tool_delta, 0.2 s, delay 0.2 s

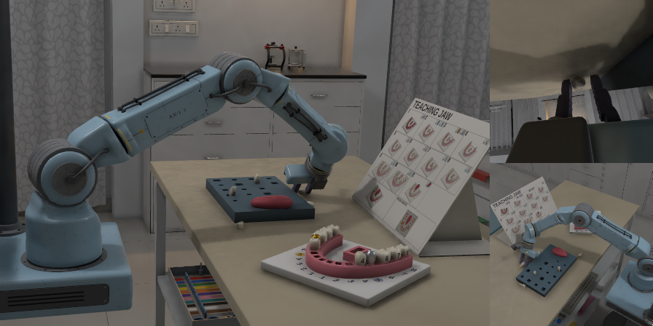R 177 479 1773, -20 77 61, -95 -1 -30, 27. Base. Camera 494, 1 23 97, 100 -3 0

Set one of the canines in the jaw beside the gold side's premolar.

R500500499500500500489 B500500500
